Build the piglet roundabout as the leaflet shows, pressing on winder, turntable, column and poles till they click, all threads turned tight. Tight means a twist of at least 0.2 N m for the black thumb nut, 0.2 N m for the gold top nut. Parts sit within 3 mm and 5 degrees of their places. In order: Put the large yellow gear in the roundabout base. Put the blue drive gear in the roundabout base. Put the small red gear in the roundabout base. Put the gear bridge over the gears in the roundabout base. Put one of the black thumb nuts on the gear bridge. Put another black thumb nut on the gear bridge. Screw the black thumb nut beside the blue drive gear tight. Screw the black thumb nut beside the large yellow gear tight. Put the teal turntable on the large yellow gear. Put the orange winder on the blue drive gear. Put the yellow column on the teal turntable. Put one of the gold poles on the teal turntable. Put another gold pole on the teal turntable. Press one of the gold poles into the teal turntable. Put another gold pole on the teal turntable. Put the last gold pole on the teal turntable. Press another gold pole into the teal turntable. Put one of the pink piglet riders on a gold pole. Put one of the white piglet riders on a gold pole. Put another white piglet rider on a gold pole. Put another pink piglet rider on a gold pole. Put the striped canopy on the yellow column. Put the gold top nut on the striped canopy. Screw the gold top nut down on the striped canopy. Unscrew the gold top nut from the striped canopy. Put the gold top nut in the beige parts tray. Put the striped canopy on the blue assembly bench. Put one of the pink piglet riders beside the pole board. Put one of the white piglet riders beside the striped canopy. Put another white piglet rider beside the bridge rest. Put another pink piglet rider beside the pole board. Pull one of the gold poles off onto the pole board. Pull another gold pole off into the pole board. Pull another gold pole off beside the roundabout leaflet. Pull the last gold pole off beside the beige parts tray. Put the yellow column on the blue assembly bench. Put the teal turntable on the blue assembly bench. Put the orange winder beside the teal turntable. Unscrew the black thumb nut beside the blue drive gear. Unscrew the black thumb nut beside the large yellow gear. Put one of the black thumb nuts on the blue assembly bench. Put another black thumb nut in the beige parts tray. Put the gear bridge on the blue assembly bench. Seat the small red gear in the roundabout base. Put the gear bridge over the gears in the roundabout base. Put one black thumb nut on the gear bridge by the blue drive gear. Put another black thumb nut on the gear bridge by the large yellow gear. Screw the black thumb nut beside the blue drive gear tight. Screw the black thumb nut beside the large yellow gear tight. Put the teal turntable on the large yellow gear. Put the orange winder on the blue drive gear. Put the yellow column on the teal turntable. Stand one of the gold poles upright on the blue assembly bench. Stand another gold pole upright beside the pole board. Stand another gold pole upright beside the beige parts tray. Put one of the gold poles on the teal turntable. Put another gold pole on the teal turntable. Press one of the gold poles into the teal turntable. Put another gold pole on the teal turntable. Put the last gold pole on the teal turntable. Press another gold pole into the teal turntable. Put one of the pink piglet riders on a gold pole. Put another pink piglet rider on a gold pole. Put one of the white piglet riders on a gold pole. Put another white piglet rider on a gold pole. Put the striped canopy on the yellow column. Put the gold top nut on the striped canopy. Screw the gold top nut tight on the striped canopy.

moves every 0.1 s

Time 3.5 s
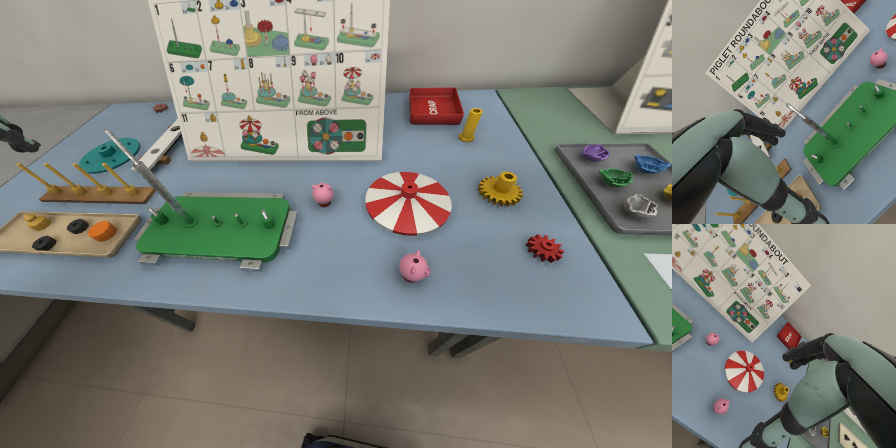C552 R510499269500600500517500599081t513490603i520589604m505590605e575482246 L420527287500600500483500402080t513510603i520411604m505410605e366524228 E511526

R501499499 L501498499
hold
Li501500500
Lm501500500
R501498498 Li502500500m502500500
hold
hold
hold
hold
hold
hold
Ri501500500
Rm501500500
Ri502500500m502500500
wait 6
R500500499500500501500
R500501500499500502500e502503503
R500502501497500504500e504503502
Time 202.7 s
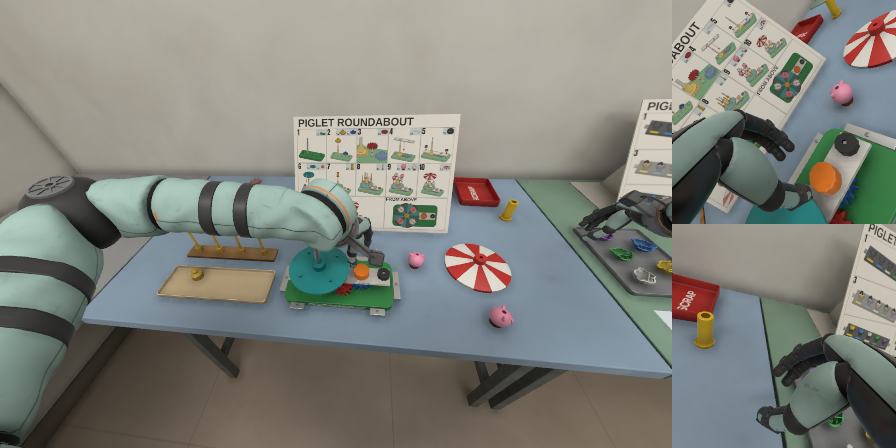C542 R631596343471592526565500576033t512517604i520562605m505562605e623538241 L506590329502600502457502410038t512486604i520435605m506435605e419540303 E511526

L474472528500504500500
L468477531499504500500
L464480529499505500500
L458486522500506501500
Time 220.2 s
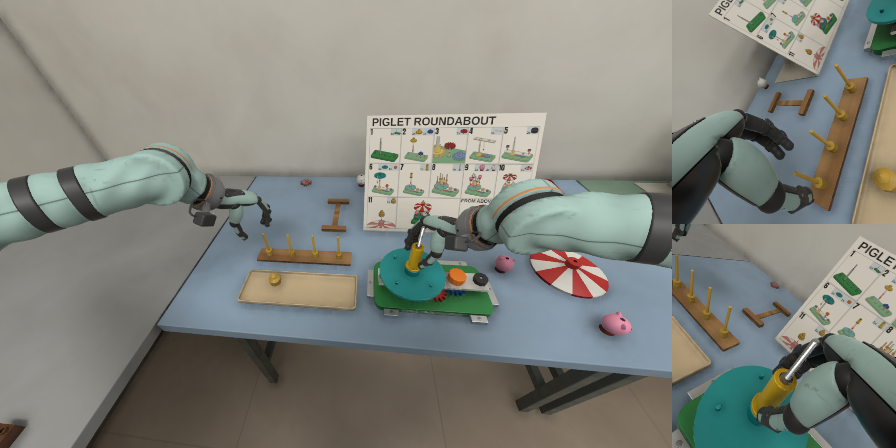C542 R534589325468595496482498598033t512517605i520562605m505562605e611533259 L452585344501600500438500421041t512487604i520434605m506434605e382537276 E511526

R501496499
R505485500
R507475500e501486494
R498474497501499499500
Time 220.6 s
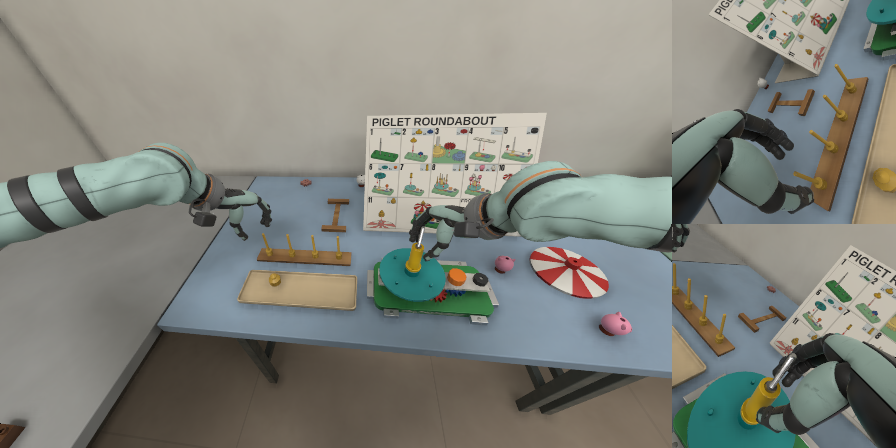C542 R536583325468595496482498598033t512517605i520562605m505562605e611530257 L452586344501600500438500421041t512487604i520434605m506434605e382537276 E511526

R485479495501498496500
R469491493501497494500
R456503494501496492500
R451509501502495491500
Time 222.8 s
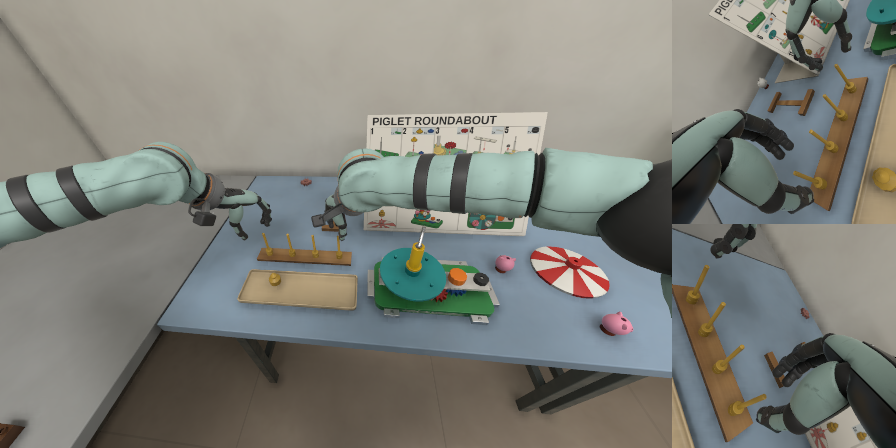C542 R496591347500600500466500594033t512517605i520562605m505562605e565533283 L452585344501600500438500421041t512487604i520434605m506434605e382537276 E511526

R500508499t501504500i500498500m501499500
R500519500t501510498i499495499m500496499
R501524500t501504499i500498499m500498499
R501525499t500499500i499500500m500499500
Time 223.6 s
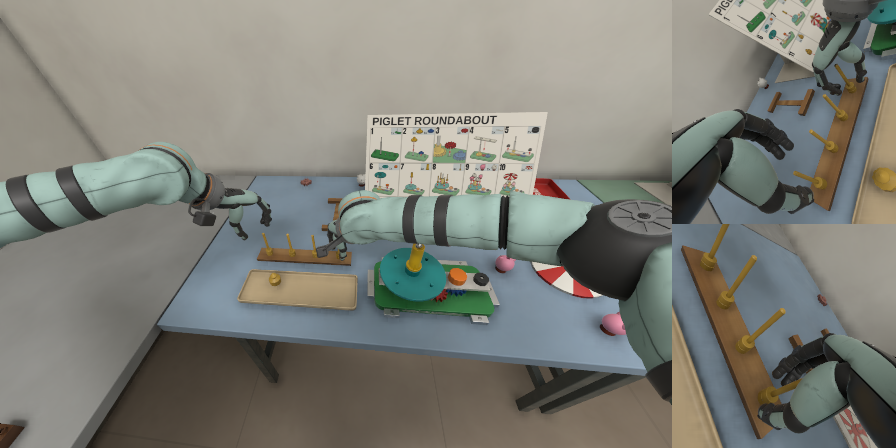C542 R496610347500600500466500594028t513519604i520560606m505560605e564544284 L452585343501600500438500421041t512487604i520434605m506434605e382537276 E511526

R501506498
hold
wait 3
Rt500505500i500494500m500495500
hold
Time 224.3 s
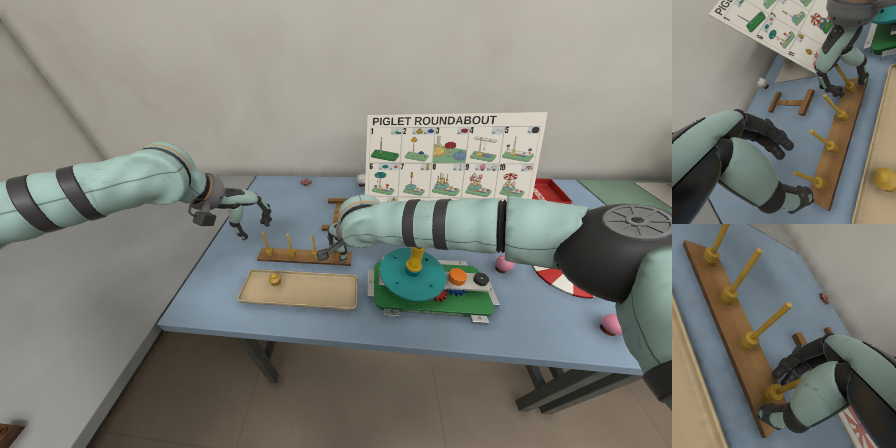C542 R496611347500600500466500594027t513520604i520559606m505559605e564545284 L452585344501600500438500421041t512487604i520434605m506434605e382537276 E511526

Ri500493499m500495500
Rt500504500i500493499m500495500
Rt500503500i500494500m500495500
Rt500503500m500495500
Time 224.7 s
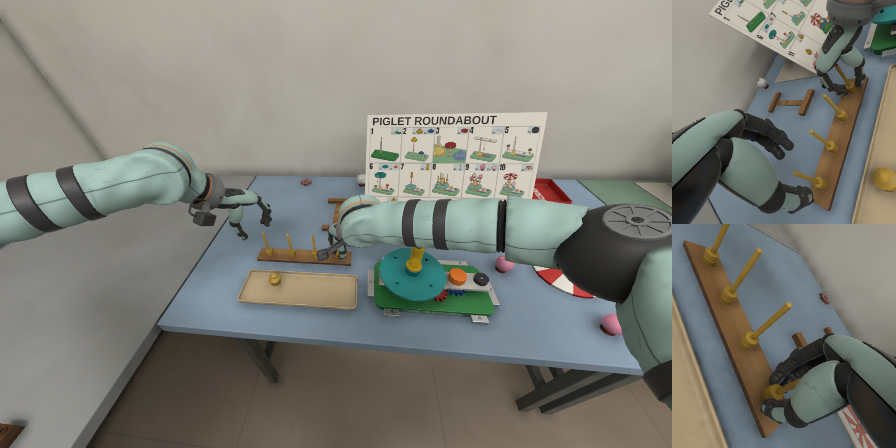C542 R496611347500600500466500594013t513525604i520551605m505552605e564545284 L452585344501600500438500421041t512487604i520434605m506434605e382537276 E511526

Rt500504500i500495500m500495500
Rt500499500i500499500m500495500
Rt500502499i500498499m500499499
Rt500507498i499497498m500498498
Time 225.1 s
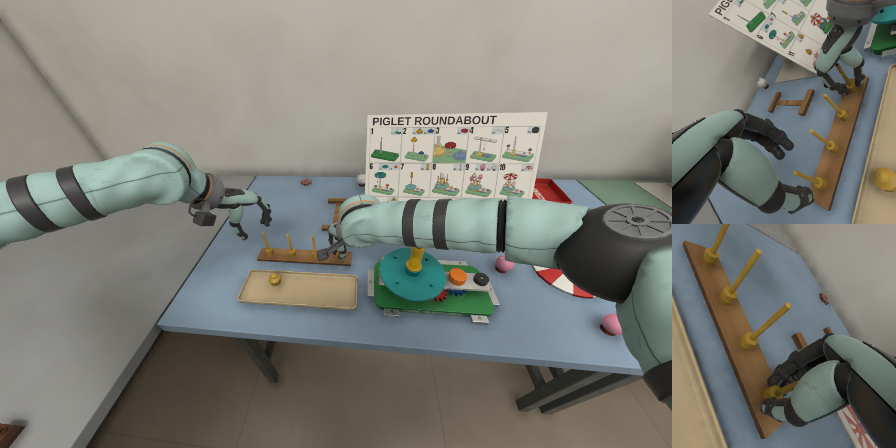C542 R496611347500600500466500594011t513525605i520548606m505549606e564545284 L452585344501600500438500421041t512487604i520434605m506434605e382537276 E511526

Rt501511497i499495498m500497498
Rt501509498i499497499m500497499
R501491499i499496499
R501479499
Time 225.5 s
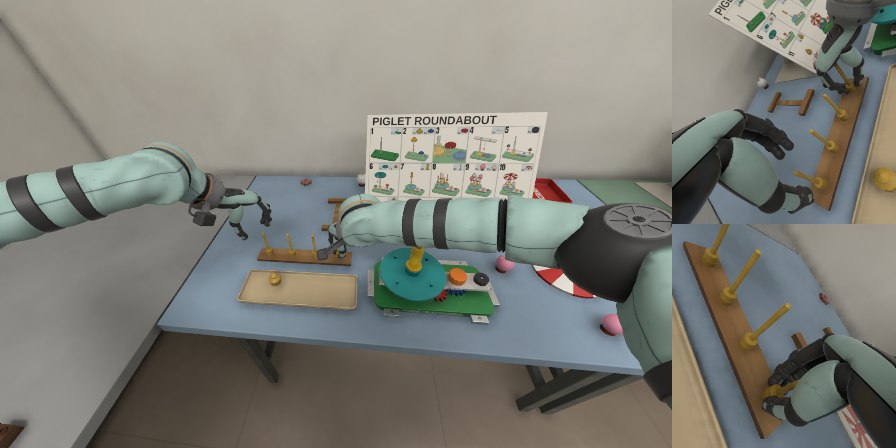C542 R496610347500600500466500594009t513527604i520549605m506549605e564544284 L452585343501600500438500421041t512487604i520434605m506434605e382537276 E511526

R509471502m500496498
R525468507
R535467510e522484494
R540469510
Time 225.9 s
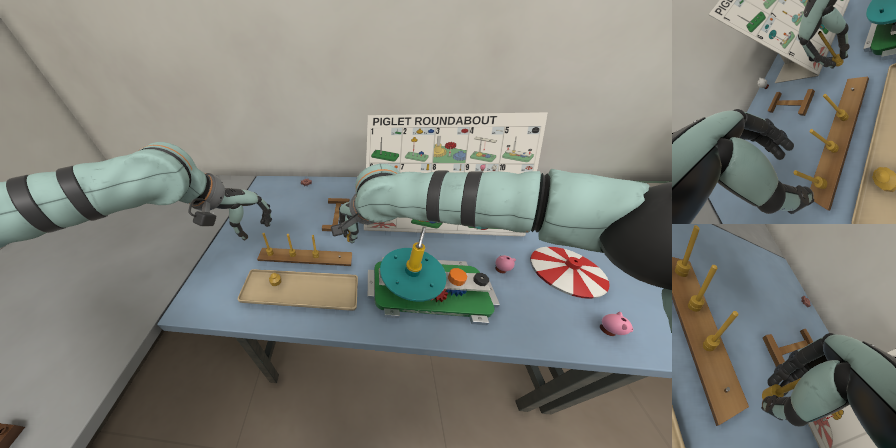C542 R505597350500600500466500594009t513527604i520548605m506549605e571537283 L452585344501600500438500421041t512487604i520434605m506434605e382537276 E511526

R543473505t501508497m499496498
R545480495t501509497
R544487484t501510497i499495498
R543495474
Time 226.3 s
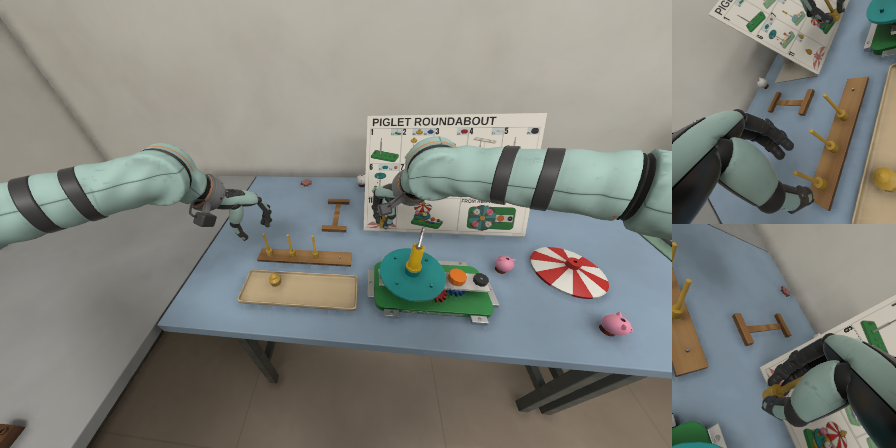C542 R524589349499600501466499594009t513527604i520548605m505549605e587533276 L452586344501600500438500421041t512487604i520434605m506434605e382537276 E511526

R540501467m500496498
R537505464e537497475
R531509468e529499478
R521513478
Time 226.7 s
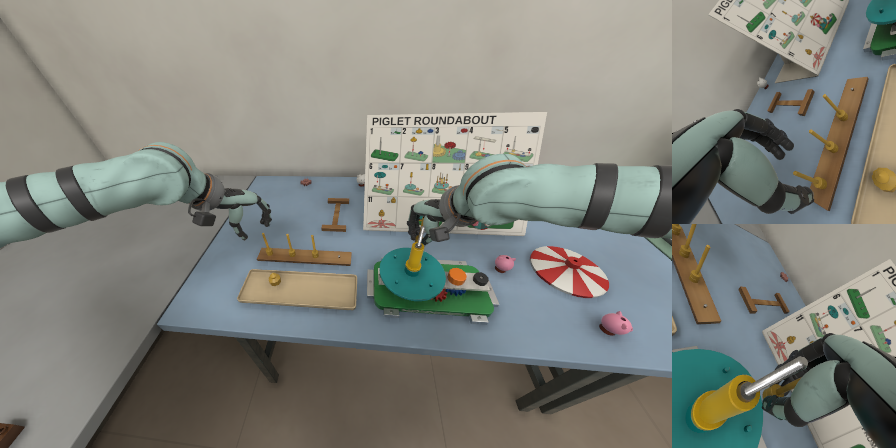C542 R540591335499600501466499594009t513527604i520548605m505549605e604531265 L452585344501600500438500421041t512487604i520434605m506434605e382537276 E511526

R511511487 L500498499
R504505494
hold
hold
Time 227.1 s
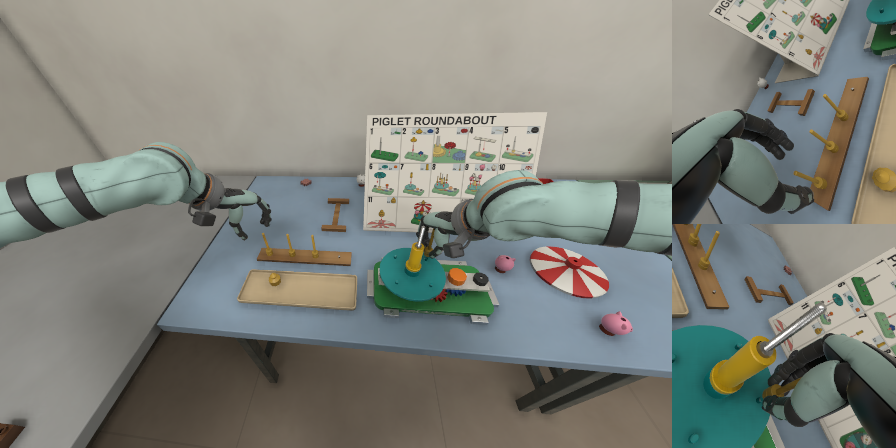C542 R543594332500600500466500594009t513527604i520548605m505549605e607532263 L452585344501600500438500421041t512487604i520434605m506434605e382537276 E511526

hold
R501502498499500502500
R501505497499500503500
R501505498
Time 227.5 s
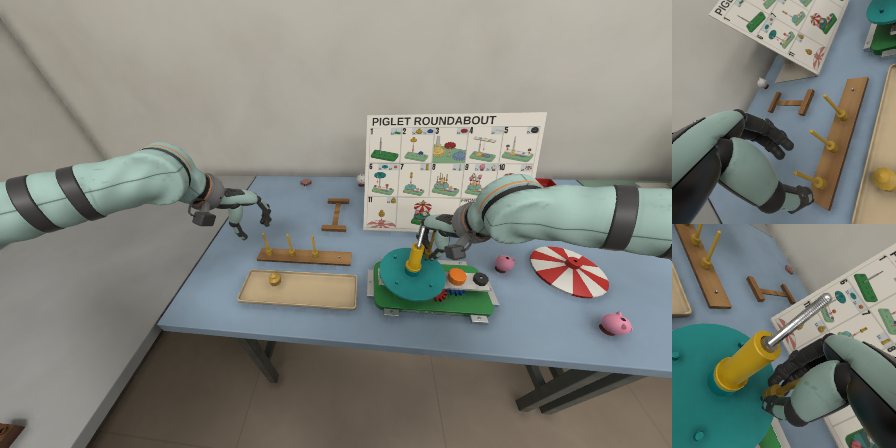C542 R543596331497600499466500594009t513527604i520548605m505549605e607533263 L452585344501600500438500421041t512487604i520434605m506434605e382537276 E511526

R500505499500501501500
R500504499
R500503499
R500502498
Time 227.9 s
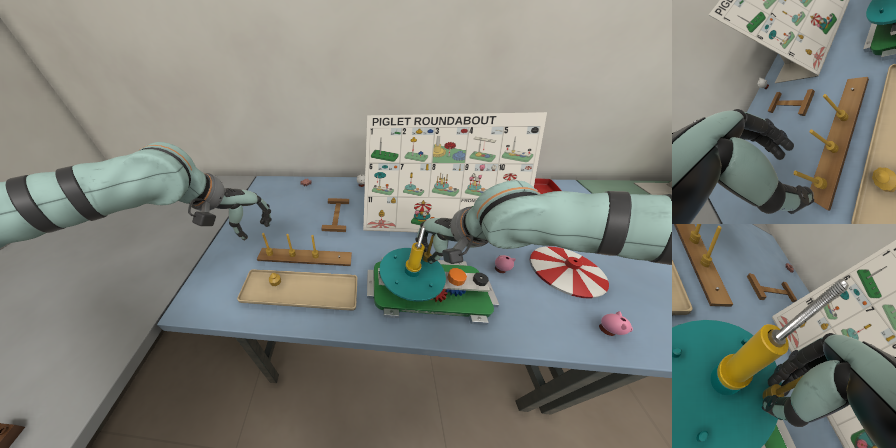C542 R543598332497600499466500594009t513527604i520548605m505549605e607534263 L452585344501600500438500421041t512487604i520434605m506434605e382537276 E511526

hold
hold
hold
hold
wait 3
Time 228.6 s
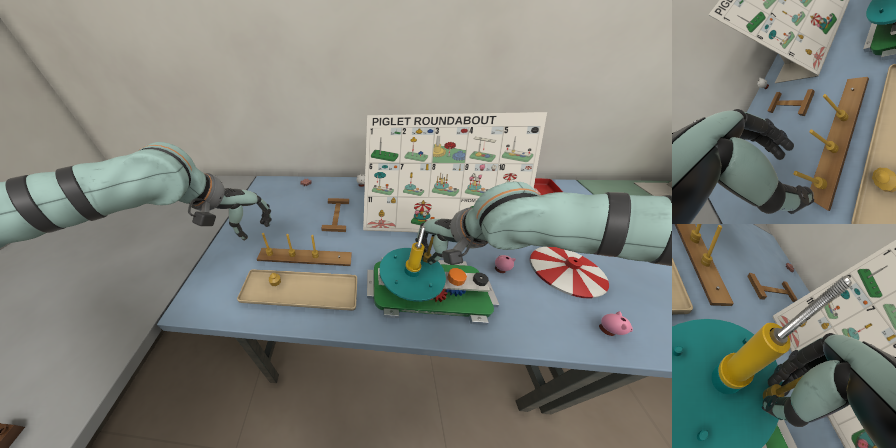C542 R543598331497600499466500594009t513527604i520548605m505549605e607534263 L452585344501600500438500421041t512487604i520434605m506434605e382537276 E511526

Rt500505498i500497499m500498499 L514500501500506500500t500494500i500505500m500505500
Rt501500500i500499500m500499500 L529501504500512500500
R500498499t500499500i500501500m500501500 L537502506500515500500i500505500m500505500
R500496499t500499500i500502500m500502500 L541503506501517500500t501497500i499501500m500501500
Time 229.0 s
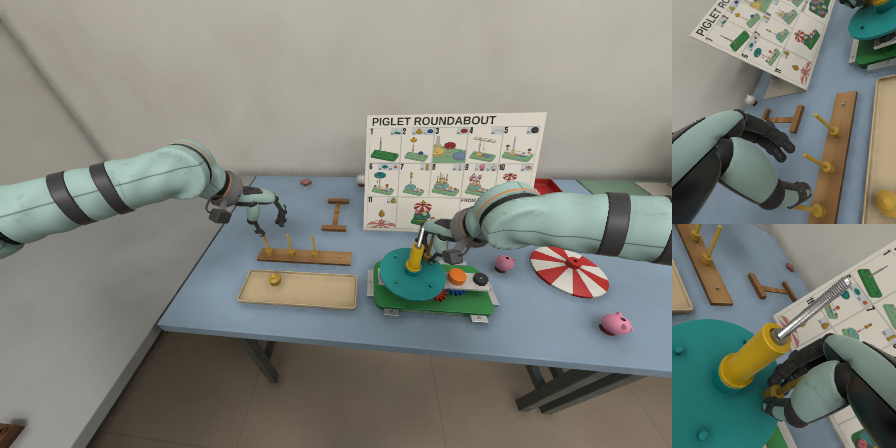C542 R543598331497600499467500594011t513526604i520549605m505550605e607534263 L462586345501600499427500431031t512482604i520439605m506439605e387541284 E511526

R500485498t500498500i500503500m500503500 L542503505501517500500t501489498i499505499m500504499
R501472498t500497500i500503500m500503500 L540503505501516500500t500497500i500502500m500501500
R502465498t500494500i500508500m500507500 L530507503501513500500t501490498i500506499m500506499
R501461500500499500500t500496500 L520511502500508500500t500505501i500499501m500499501
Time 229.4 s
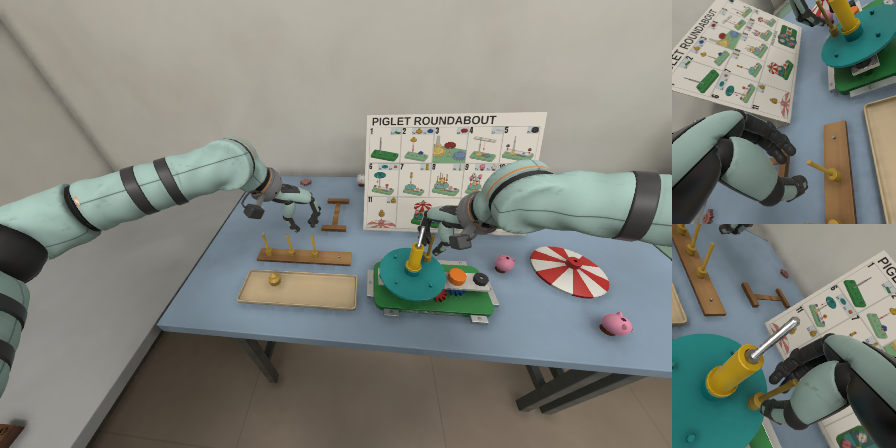C542 R543588331497600499467500594018t513523604i520553605m505554605e607529261 L479589348500600500413500451021t513476604i520442605m506442605e399546294 E511526

R501460504 L509507500500504500500
R503461510500498500500 L502501499
R504462520500496499500i500501500 Lm500499500
R505465528500495499500m500501500
